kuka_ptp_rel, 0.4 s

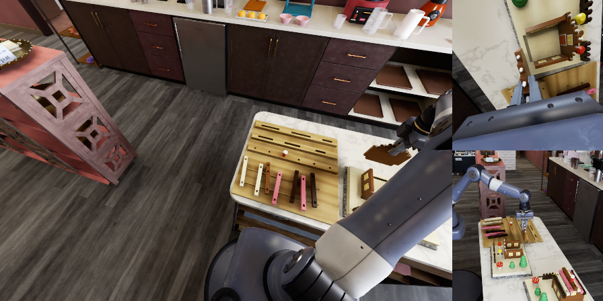R joints 26 53 51 0 76 64, 591 -260 202, 0 0 -100, -100 0 0, 10. Torso joints 537. Base. Camera 8 179 752, 53 21 -82, 37 -93 0

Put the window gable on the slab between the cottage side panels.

PTP_REL {A1 3.70, A2 5.53, A3 -0.05, A4 -0.31, A5 -5.50, A6 -3.40}
GRIP(6.9)
